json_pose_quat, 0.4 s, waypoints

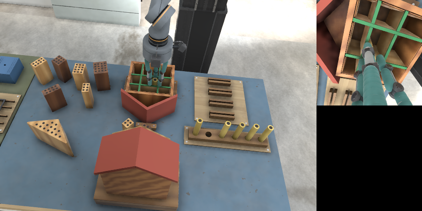R 524 -214 914, 1 0 -100, -50 -87 0, 28. Base. Camera 1177 -196 1666, -58 0 -81, -8 100 6
{"arm": {"position": [0.524, -0.214, 0.914], "rotation": [0.000, 0.966, -0.260, 0.003], "gripper": 0.028}, "base": [0.000, 0.000, 0.000]}

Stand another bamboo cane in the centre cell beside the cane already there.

{"arm": {"position": [0.526, -0.213, 0.931], "rotation": [0.000, 0.966, -0.260, -0.001]}, "base": [0.000, -0.001, 0.000]}
